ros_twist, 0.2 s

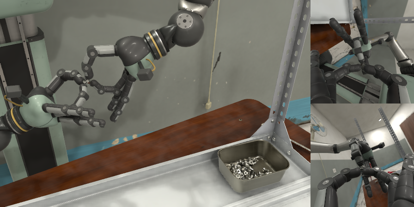R 409 80 985, 27 86 43, 94 -14 -32, 3, tips 0 -12 129, 23 96 135, 0 8 129, -23 96 135. L 411 86 987, -28 -86 -42, -16 -39 91, 5, tips 0 13 129, 23 -96 134, 0 -10 130, -23 -95 135. Camera 990 -105 1313, -72 44 -54, 53 85 0

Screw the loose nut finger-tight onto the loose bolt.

right_twist: {linear: {x: 0.000, y: 0.000, z: 0.000}, angular: {x: 0.00, y: 0.00, z: 0.00}}
right_gripper: {position: 0.000}
right_thumb: {thumb_x: 0.000, thumb_y: 0.000, thumb_z: 0.000}
right_index: {index_x: 0.000, index_y: 0.000, index_z: 0.000}
right_middle: {middle_x: 0.000, middle_y: 0.000, middle_z: 0.000}
right_ring: {ring_x: 0.000, ring_y: 0.000, ring_z: 0.000}
left_twist: {linear: {x: 0.000, y: 0.000, z: 0.000}, angular: {x: 0.00, y: 0.00, z: 0.00}}
left_gripper: {position: 0.005}
left_thumb: {thumb_x: 0.000, thumb_y: 0.009, thumb_z: 0.000}
left_index: {index_x: 0.000, index_y: 0.002, index_z: -0.006}
left_middle: {middle_x: 0.000, middle_y: -0.010, middle_z: 0.000}
left_ring: {ring_x: 0.000, ring_y: 0.000, ring_z: 0.000}
